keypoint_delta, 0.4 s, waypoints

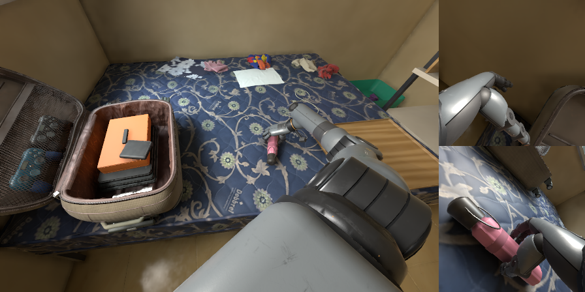R 291 691 615, 5 99 16, -97 1 23, 53, tips 17 12 123, 27 82 125, 6 81 125, -16 80 121. L -680 389 31, -45 41 79, 70 -39 60, 96, tips 17 13 122, 29 -106 123, 6 -107 125, -18 -107 121. Base. Head -38 50. Camera 723, 0 77 64, 100 0 0

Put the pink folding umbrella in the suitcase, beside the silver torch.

R500500500494500501505500499t500499500i500492500m500495500r500492500 L500500500 B500500500 E500500
